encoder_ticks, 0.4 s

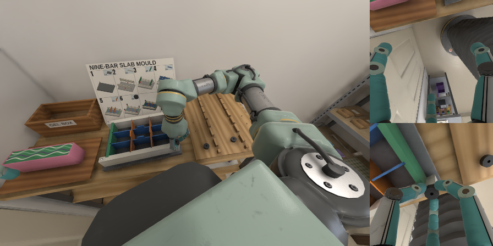R joints 81 37 -81 134 -133 121 37, 348 -133 91, 0 0 -100, -95 -33 0, 25, tips 0 -19 147, 20 4 146, -16 15 146. L joints 129 65 -93 127 -105 133 -72, 315 303 299, 0 0 -100, 0 -100 0, 142, tips 0 82 147, 71 -41 147, -71 -41 147. Torso joints 359. Base. Head -28 50. Camera 93 -36 539, 56 -30 -77, -47 -88 0
2975,2466,1130,3577,530,3421,2466,25,0,-19,147,20,4,146,-16,15,146,3520,2785,991,3496,851,3561,1225,142,0,82,147,71,-41,147,-71,-41,147,359,0,0,2048,1726,2619

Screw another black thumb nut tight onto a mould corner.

3019,2461,1163,3575,580,3449,2460,40,0,-28,147,26,13,146,-24,15,146,3519,2785,991,3495,850,3561,1225,142,0,82,147,71,-41,147,-71,-41,147,360,0,0,2048,1727,2619
